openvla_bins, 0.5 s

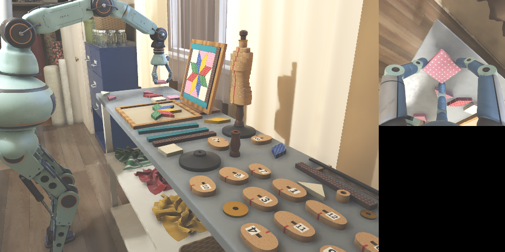R -166 -256 1770, 0 95 32, 54 27 -79, 66, tips 0 -41 147, 35 20 146, -35 21 147. Base. Camera 394, -1 -94 -33

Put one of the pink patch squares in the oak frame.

121 129 41 129 123 127 91 128 128 128 128 128 128 128 128 128 128 128 128
